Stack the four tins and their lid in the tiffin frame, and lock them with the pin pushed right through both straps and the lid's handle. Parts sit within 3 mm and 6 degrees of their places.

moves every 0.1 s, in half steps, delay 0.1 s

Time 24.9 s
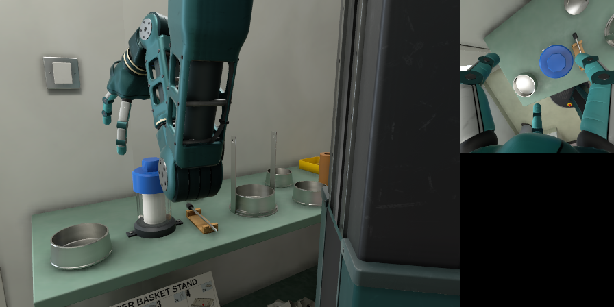C512 R439526423482593531586530459137t500423653i566538652m433538652e483533368

R419536425480498496500
R425546428476496492500
R435562437474490486500
R450580451476486482500
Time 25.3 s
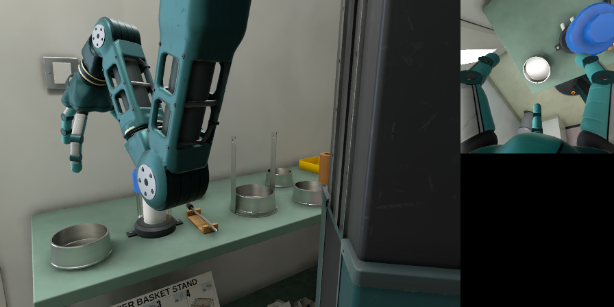C512 R424536408487598515589518459137t500423653i566538652m433538652e477533363

R468598467478484482500
R483608481482482483500
R493610493488486489500
R500606497493490493500
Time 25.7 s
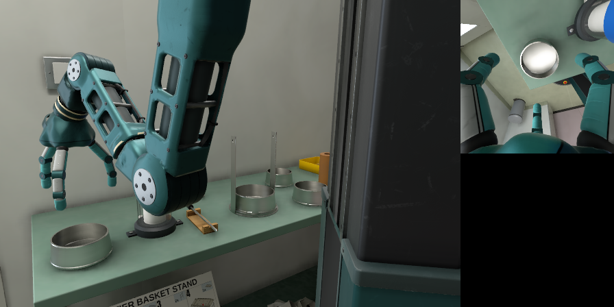C512 R419554403498600502594503467137t500423653i566538652m433538652e478534361

R503584500
R501556501
R501526501
R500510500
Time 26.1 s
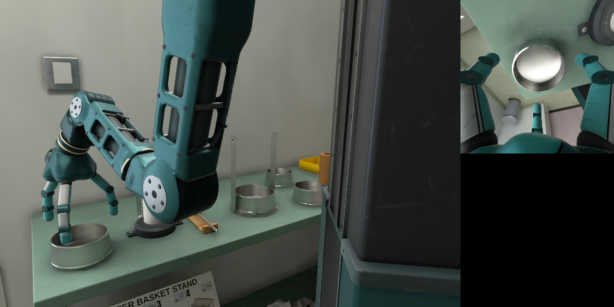C512 R419570403501600500595500469137t500423653i566538652m433538652e482535358

hold
hold
R503508500t500503500i497498500m502499500
R506520500t500505500i495497500m504497500
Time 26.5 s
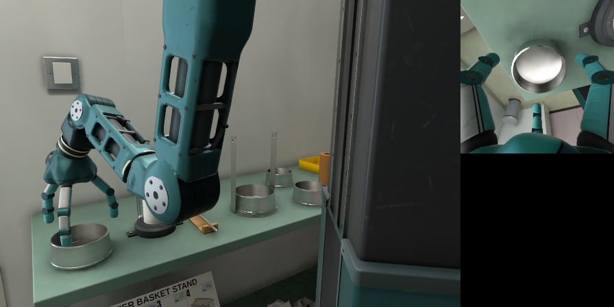C512 R419570403500600501595500469137t500423653i566538652m433538652e483536357

R504532499
R503536500t500499500i498499501m502499501
R500532500t500503500i494496501m506497501
R500524500t500501500i499500500m501499500
